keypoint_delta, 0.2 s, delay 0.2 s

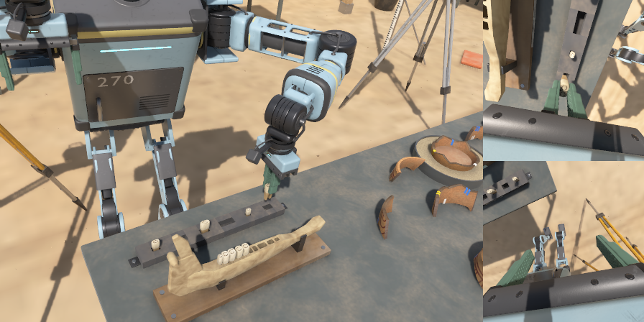R -341 408 709, 0 100 0, -93 0 -38, 110. L 141 657 731, -1 100 1, -51 -1 86, 14. Camera 1571, 7 62 78, 99 -11 0

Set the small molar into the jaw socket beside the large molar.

R500501499 L468451422507500489493500513
